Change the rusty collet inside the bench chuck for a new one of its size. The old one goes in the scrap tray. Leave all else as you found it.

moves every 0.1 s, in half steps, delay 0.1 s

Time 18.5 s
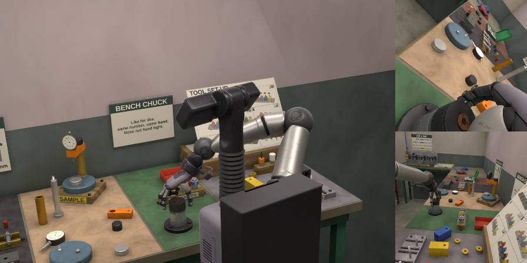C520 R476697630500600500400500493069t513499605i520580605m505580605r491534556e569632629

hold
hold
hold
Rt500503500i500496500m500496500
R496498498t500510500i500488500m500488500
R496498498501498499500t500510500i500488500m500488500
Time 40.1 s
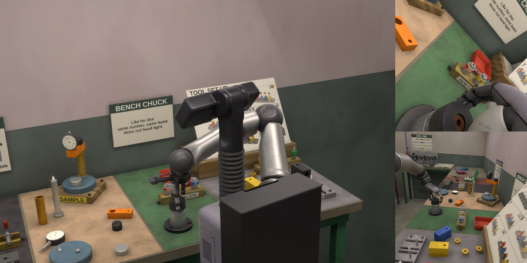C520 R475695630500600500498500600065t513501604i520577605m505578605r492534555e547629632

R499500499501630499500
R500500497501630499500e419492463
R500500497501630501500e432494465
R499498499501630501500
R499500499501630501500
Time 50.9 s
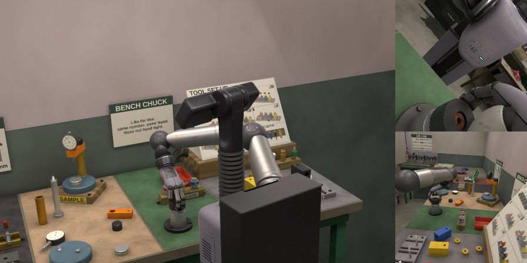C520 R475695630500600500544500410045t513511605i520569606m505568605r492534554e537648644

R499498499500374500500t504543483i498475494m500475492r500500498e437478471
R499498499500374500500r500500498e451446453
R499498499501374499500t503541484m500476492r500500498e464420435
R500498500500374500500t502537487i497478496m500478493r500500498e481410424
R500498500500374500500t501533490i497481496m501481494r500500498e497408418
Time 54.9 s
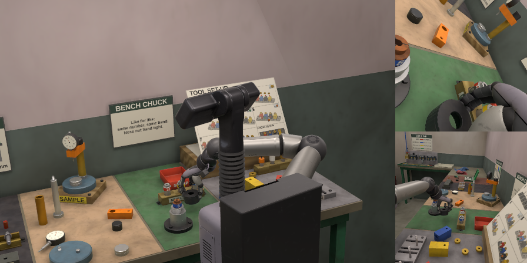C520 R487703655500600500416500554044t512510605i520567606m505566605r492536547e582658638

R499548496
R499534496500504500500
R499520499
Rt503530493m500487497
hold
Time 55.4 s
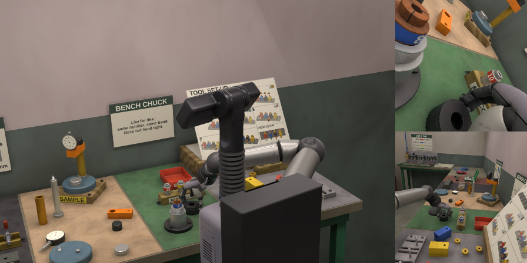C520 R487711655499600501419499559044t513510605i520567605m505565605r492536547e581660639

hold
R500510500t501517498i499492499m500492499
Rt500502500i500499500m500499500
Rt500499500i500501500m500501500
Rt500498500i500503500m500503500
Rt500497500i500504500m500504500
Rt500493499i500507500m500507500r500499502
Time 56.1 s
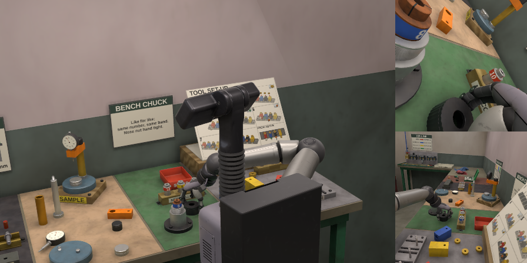C520 R487713655500600500419500559049t513507605i520569605m506567605r492536547e581661640

Rt500494500m500507500r500499504
Rt500497500i500503500r500498505
R499498499t500501500r500499505
Rr500499504
Rr500500503
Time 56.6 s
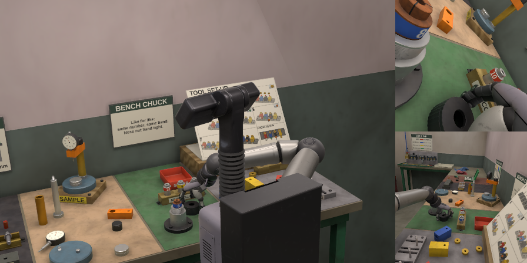C520 R487713655500600500419500559061t513502604i520575605m506575605r492534552e581661640

R499496499r500500502
R499486499500502500500
R499466499500506500500
R499442499500510500500
R499420499500514500500
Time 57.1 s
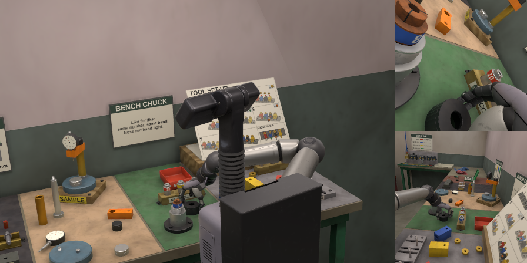C520 R487710655500600500420500560060t513503604i520575605m506575605r492534555e581660639

R497408494500518500500
R493404487501522499500e482462495
R488412473501526499500e473454495
R477432453500532500500
R468456431500538500500
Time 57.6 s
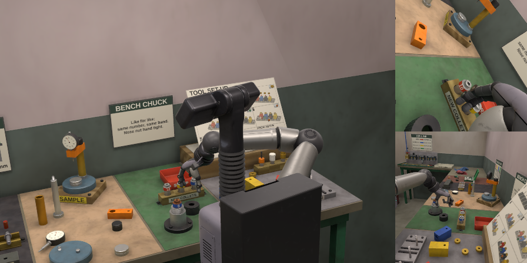C520 R486691653500600500430500571060t513503604i520575605m506575605r492534555e578651638

R460478417500542500500
R460494414500540500500
R462502418500538500500
R468514434500530500500
R479532457500520500500
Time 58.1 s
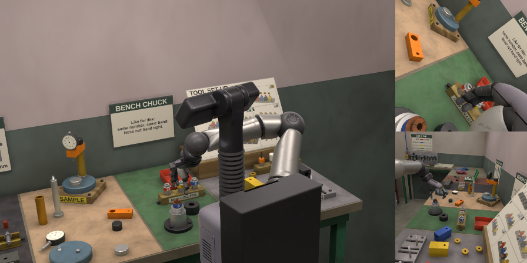C520 R478685636500600500454499589060t513503604i520575605m506575605r492534555e562636635

R489542480
R496546493
R500538497
R499522499
R499508499
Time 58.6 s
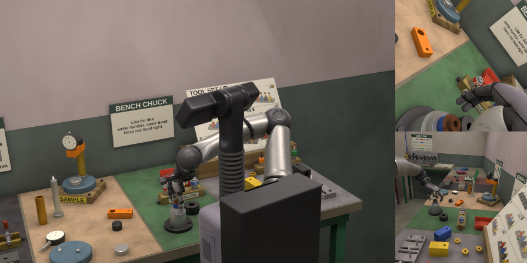C520 R475694630500600501463499593060t513503604i520575605m506575605r492534555e554634635

hold
hold
Rt500505500i499497500m500497500
Rt500513500i499488500m500488500
Rt500513500i500488500
Rt500512500i500488500m500488500
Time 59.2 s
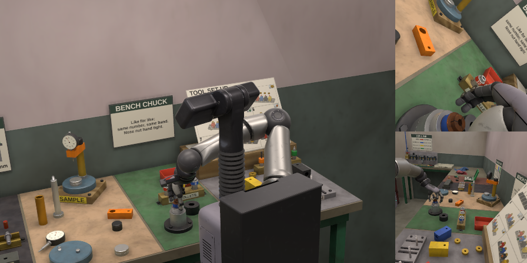C520 R475695630500600500462500593051t513508604i520571605m506571605r492534555e553634635

Rt500510500i500488500m500488500
R500498500t500509500i500488500m500488500
Rt500509500m500489500
Rt500499499i500499499m499498499
Rt501512497i499495498m499494497r500500499
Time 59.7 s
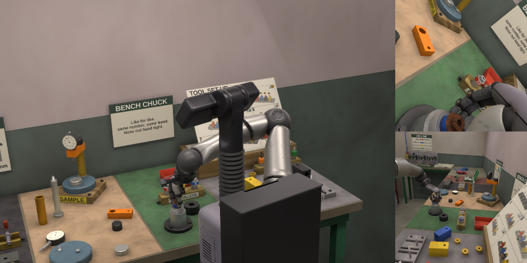C520 R475695630500600500462499593023t513520605i520555606m506556607r492534555e554634635

R500498497t502524491i498489496m499489494r500500497
R500490497t503531487i498485494m499485492
R499480499
R499466499t502530487i497483494m499483492r500500498
R499450499500502500500r500500498
R500438497i497485495r500500498
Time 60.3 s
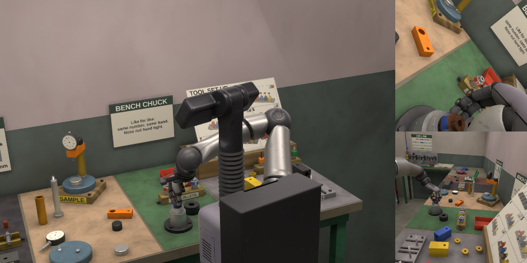C520 R475693630500600500462500593019t514523604i521554605m504555605r492534552e554633635

R500426500
R500430514r500500498
R498440532
R496470566
R494496596t501529488m501482491r500501498
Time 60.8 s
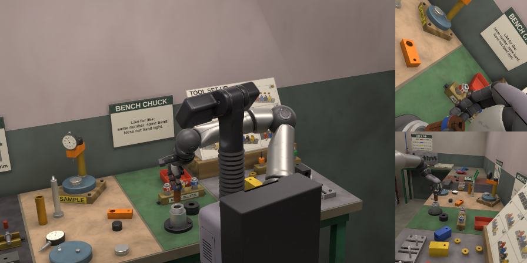C520 R475679633500600500463500593018t514524604i520552605m503555606r492534549e557631632

R493510616
R493510621
R495506623e501536527
R495506623t501529487i498487495r500501500
R493506624
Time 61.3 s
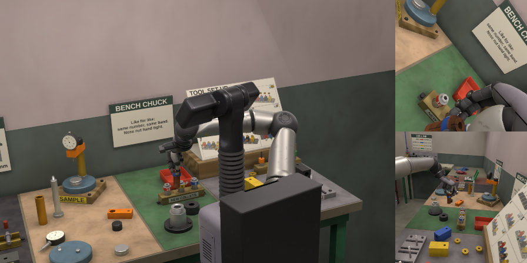C520 R474679658500600499463501593018t513523604i520552605m505555606r492535547e559638637

R493506624
R492508623
R493514621
R493522619
R493528619
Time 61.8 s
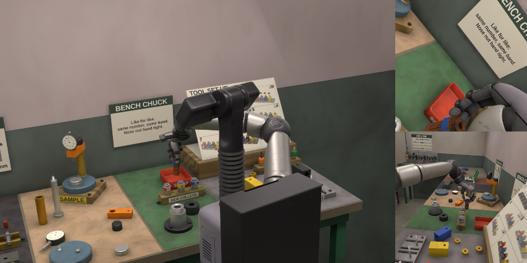C520 R473682687500600499463501593018t512523604i520551605m505556606r492536547e554644642

R492534612
R491536604
R493530583
R494520561
R496510531
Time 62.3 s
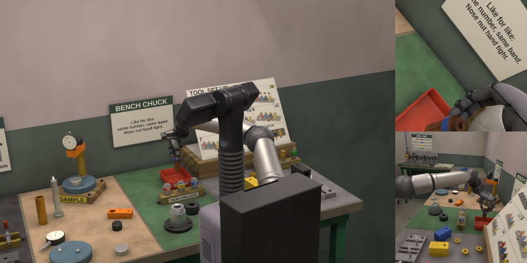C520 R472690713500600499463501593018t512523604i520551605m505556606r492536547e542652646

hold
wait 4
R499496496
hold
R499494496
hold
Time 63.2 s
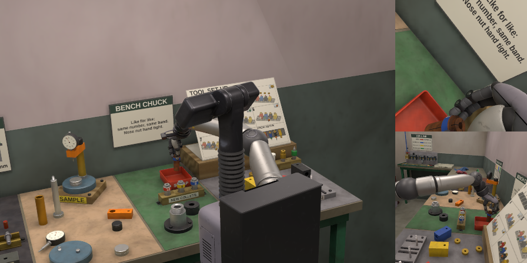C520 R472691717500600500463500593018t512523604i520551605m505556606r492536547e538654647

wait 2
R495514489t503528489i498489496m499483492
R489532483t502525490i498490496m499484492
R491544484t502524491i498491497
R495544491t502522492i498492497
R499538496m500485493
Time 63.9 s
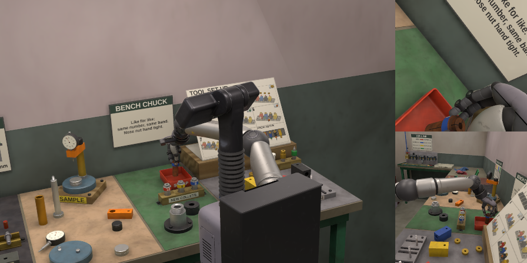C520 R470697715500600500463500593018t512523604i520551605m504556606r492536547e539655647

R500528497t501521493i498492498
R500516497
Rt500520493
Ri499492497m501486494
hold
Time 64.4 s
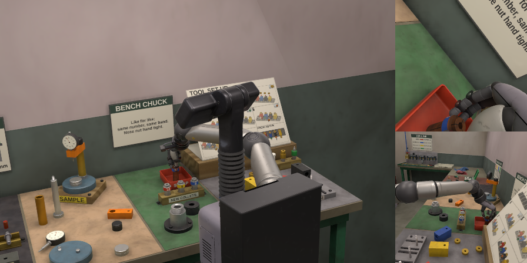C520 R470701715500600500463499593019t513523604i519552605m504555605r492536547e540657648

Ri499493497
Rt500515496i499495499m500490496
Rt500505499i499498500m500496499
Rt500499500i500501500m499501500
Rt500498500i500502500m499502500
Rt500497500i500503500m500503500
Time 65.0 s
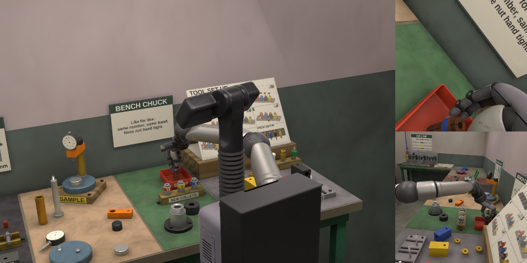C520 R470702715500600500463500593021t513521604i520552605m505556605r492536547e540657648

Rt500496500i500504500m500504500
R500496497t500490500i500514500m500510500r500499504
Rt500492500i500512500m500509500r500498505
Rt500495500r500498506
Rm501502500r500499504
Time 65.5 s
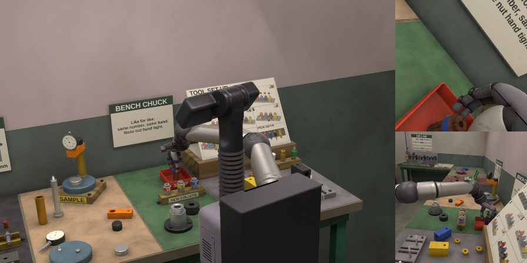C520 R471702715500600500463500593040t513512604i520565605m505565606r492535550e540657648

Rr500500503
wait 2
Rr500500501
R500494497
R499478496
R499458496
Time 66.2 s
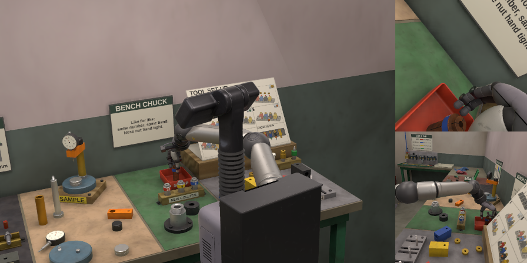C520 R471702715500600500463500593044t513511604i520567605m506567605r492534555e540657648

R502444493
R508442485
R520454462
R535470437500498500500
R548484414
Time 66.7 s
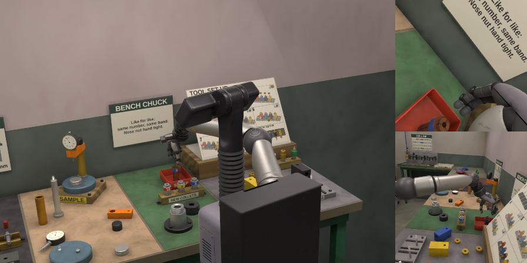C520 R472692713500600500463500593044t513511604i520567605m506567605r492534556e542653647

R556492401
R557496397
R554500400e590502479
R544510418
R532522440
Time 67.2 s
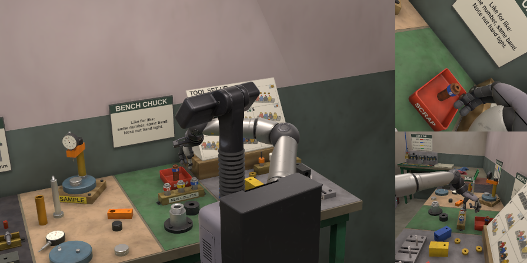C520 R484690692500600501462499593044t513511604i520567605m506567605r492534556e564649643

R517536465
R508544485
R502548493
R500542497500498500500
R500528497
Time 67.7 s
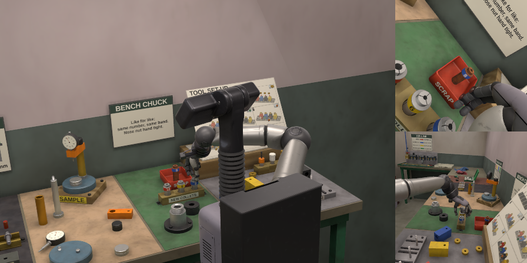C520 R488698684500600500462500593044t513511604i520567605m506567605r492534556e571652642

hold
hold
hold
R499498501t500504500i500496500m500495500
Rt500512500i500488500m500488500
Rt500512500i500488500m500488500
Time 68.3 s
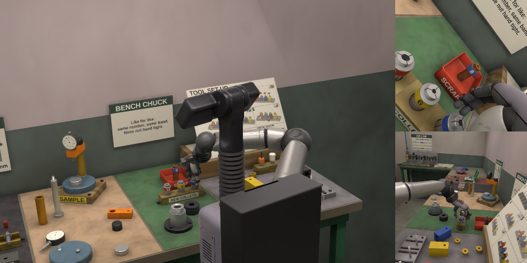C520 R488702684500600500462500592043t513511604i520567605m506566606r492534556e571653642

Rt500511500i500488500m500487500
Rt500510500i500494500m500494500
R499496499t500500499i500499500m500498499
R500482500t501511497i499496498m499495497r500500499
R500464500t502520493i498491497m499490495r500500497
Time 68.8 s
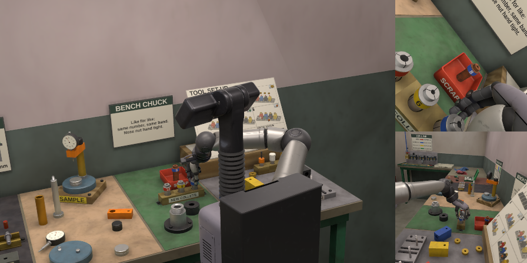C520 R488701684500600500462500592023t513520605i521554606m506556607r492534556e571653642

R500436497t502526491i498489496m499487494
R497414491
R494406476500498500500t502525491i498488496m500485494r500500498
R487412451500494500500r500500498
R480438417500490500500r500500498
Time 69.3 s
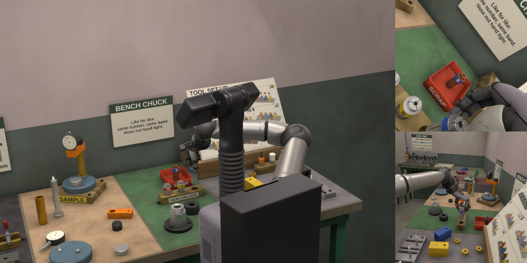C520 R488688683500600500461500592019t513522604i520553605m505555606r492534552e570649640

R474466390500486500500
R470488377500486500500r500500498
R469496373500486500500e490480493
R469498370499486499500e483478494
R469498370499484499500i498490497r500501498
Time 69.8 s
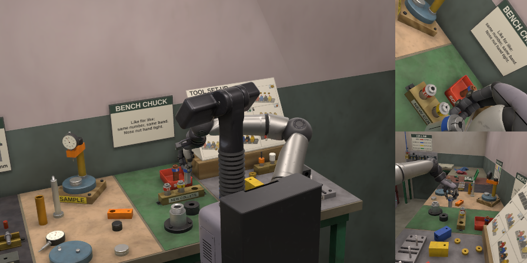C520 R483680660499600500453499588019t513522604i520552605m506555606r492534550e570643637

R470498375499484499500
R473500383500486500500
R477510412500490500500
R485520443500492500500t501525491i498489496r500501499
R492518471
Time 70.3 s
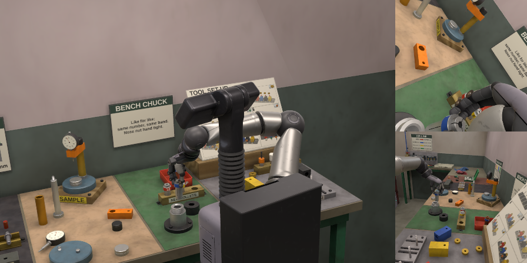C520 R476680633500600501443499582019t513522604i520553605m506555606r492535548e563636634

hold
hold
hold
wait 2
R497500500
hold
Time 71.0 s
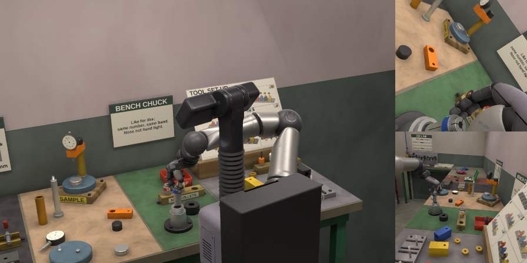C520 R476683630500600500442500581019t512522604i520552605m506555606r492536547e562635634

R497500500
hold
hold
R500508500
R499520501
R497532500
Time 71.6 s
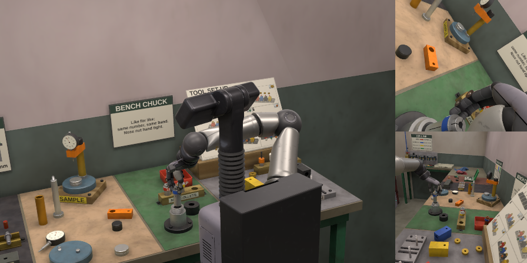C520 R475684630500600500442500581019t512522604i520552605m506555606r492536547e562635635

R496536498
R497540497
R497542497
R499538499
R499528499
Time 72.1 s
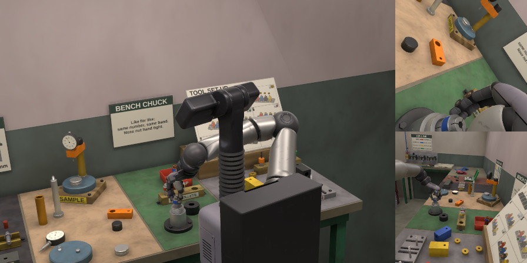C520 R475693630500600500442500581019t512522604i520552605m506555606r492536547e560637636

R499514499t502518494i499493498m499488495r500501500
Rt502518495i499494498
Rt502521494i499493498m499487495
Rt502523492i499491497m499487494
Rt502526491i499490497m499486494
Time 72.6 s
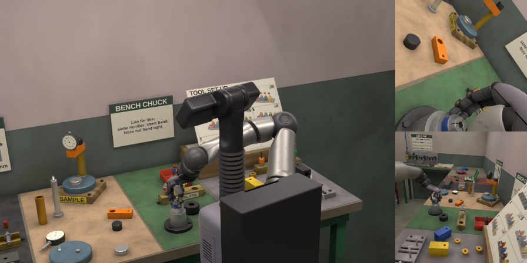C520 R475695630500600501442499581020t513522604i520552605m505555606r492537547e559638637

Rt501520494i499493498m500489496
Rt500507499i499498500m500496499
R499502499t500499500i499502500m501501500
Rt500498500i499503500m500502500
R499498499t500497500i500504500m500503500
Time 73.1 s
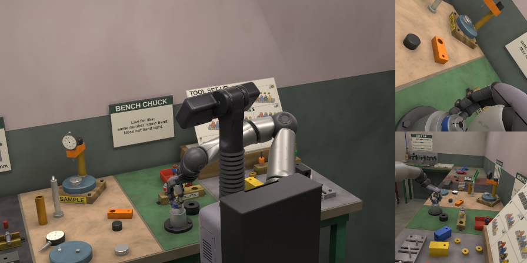C520 R475695630500600501442499581022t513520605i520553605m505556606r492537547e559638637

R500478500t500496500i500504500m500504500
R501458501t500489500i500513500m500513500r500498504
R505448511500496500500t500483500i500520500m500519499r500497505
R513450529500492500500t500477499i500525500m500523499r500498505
R528468559500484500500t500483499i500517500m500517499r500499505
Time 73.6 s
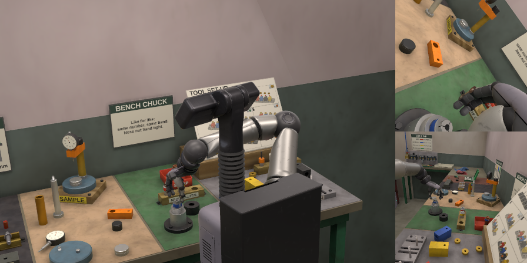C520 R476688631500600500440500580052t513507605i520571606m505572606r492534551e561637636

R540490583500476500500i500510500
R546518596500470500500t500497500r500500503
R544540591500468500500m500501500
R530566565500472500500
R516582534501478499500
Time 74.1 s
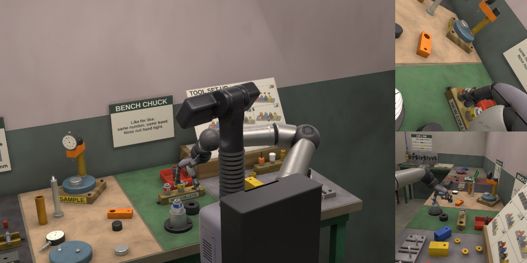C520 R485690650500600500426500567080t513493604i520585606m505585605r492534555e577649637

R505578511501484499500
R501562501501488499500
R499536499
hold
hold
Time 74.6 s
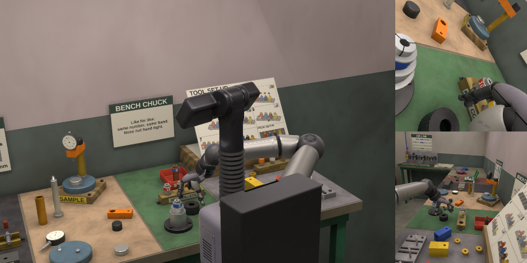C520 R486705653500600500419500559080t513493604i520585606m505585605r492534555e581657639

hold
hold
R500514500t500508500i500494499m500491500
R500528500t500512500i500491499m500487500
R500538500t500511500i500491499m500488500
R499534499t500510499i500489499m500488500
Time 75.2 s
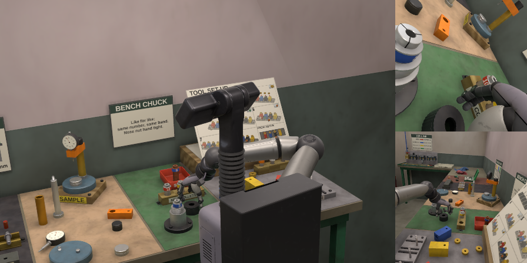C520 R486708653500600500419500559062t513502605i520577605m505576605r492534555e580658639

R499524499t500511500i500487500m500488500
R499514499t500504500i500497500m500498500
Rt501513499i499496500m500496499r500500499
Rt502525495i499491499m500490497r500500497
Rt503531492i498486498m500485496
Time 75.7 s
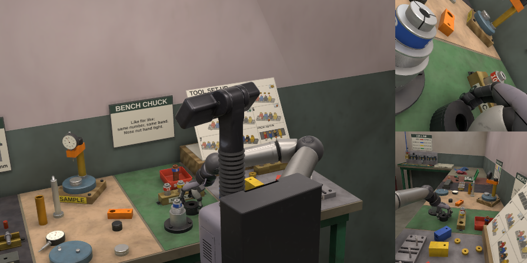C520 R486712653500600500419500559047t513510605i520569605m505569605r492534555e580659640

R499498499500500500500t502530493
R499486499500498500500t502531492i498483498m500482496r500500498e503508500
R499468499500492500500r500500498e507502496
R499442499500484500500r500500498
R499420499501474501500
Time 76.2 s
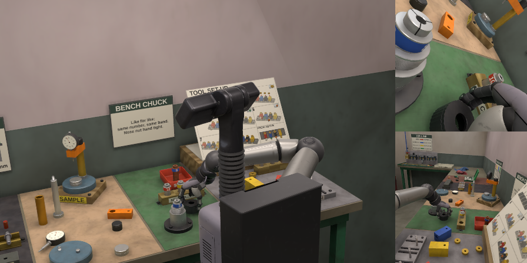C520 R486709653500600500417500556045t513511605i520568605m505568605r492534551e581660640

R497404494500468500500t502532491r500500498
R495400491500464500500
R488412476500462500500
R481432460500460500500r500501498
R471456440500460500500
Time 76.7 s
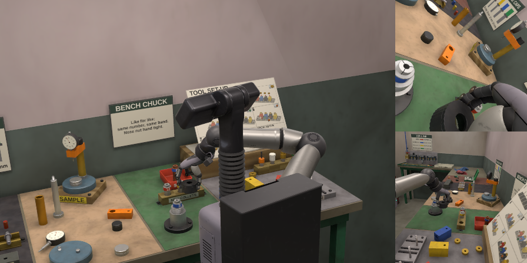C520 R485689651500600500405500533045t513511605i520568606m505568605r492534549e581656638

R463474422500460500500
R460486414500462500500
R462494415500464500500r500501499
R470506435500470500500
R480516458500476500500
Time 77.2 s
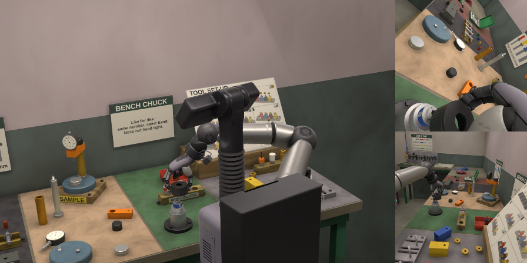C520 R477685634500600501400500502045t513511605i520568606m505568605r492535547e575651639

R489514480499486501500
hold
R499500496
hold
hold
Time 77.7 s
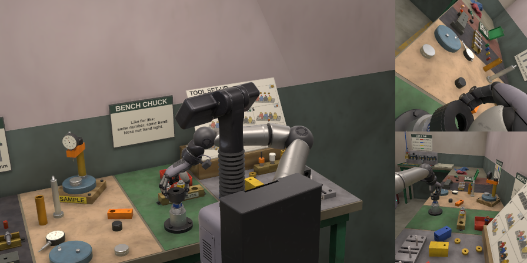C520 R475688630500600500400500494045t513511605i520568606m505568605r492536547e572651640

R499512499t502534490i498482497m500482495
R499526501t502536489i498481496m500481494
R499534501
R499530499t503536489
R499524496
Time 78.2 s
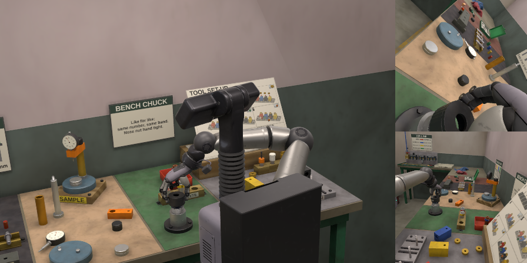C520 R475692631500600500400500494045t512511605i521567605m505568605r492536547e572652641

R499518496t503534490i498483497m499482495
R499510499500508500500
R497506500500518500500t503533491i498485497m500485496
R497506500501540499500t503532491
R497506500500562497500t503532492
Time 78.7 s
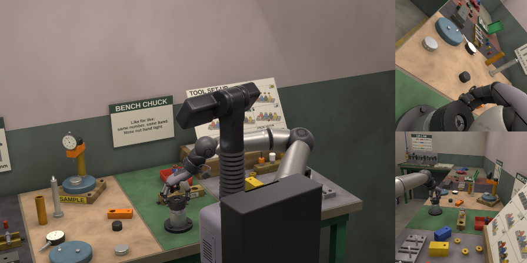C520 R476695630499600500400499501045t512510605i521567605m505567605r492536547e573653641

R499506499500590497500i498486498e478456488
R499506499499610499500t503532492
R500506500500624500500
R500506500500628500500
R499506499501632499500t504533491i497485497m500484496
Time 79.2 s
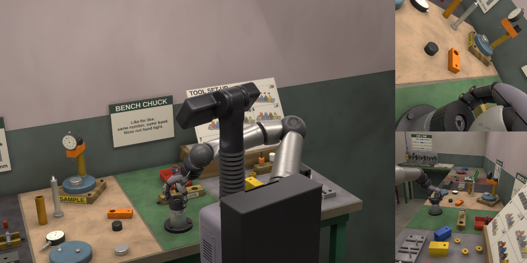C520 R475695630500600499429500570045t511511604i521567605m505568605r492536547e566641638

R500506500501632499500
R499506499501632499500
R500506497501632499500t505535490i498483497m500483495
R500506497501632499500
R500504497501632499500
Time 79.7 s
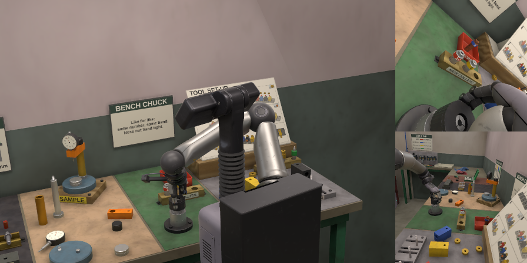C520 R475695630499600500524500597045t512511604i521567605m505568605r492536547e541627629

R500504497500632500500e419500475
R499504496500632500500e430500472
R497504497500632500500
R497504497499632499500
R497504497499632499500
